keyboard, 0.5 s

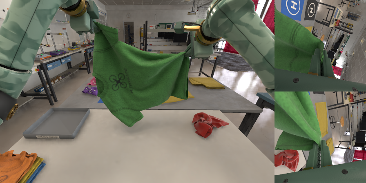R 204 78 495, -1 53 85, 0 -85 53, 4. L -153 -10 497, 8 41 91, -6 -91 42, 3. Base. Head 0 27. Camera 555, 0 46 89, 100 0 0

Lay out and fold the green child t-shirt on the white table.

R> z2 B 20 24 0.0
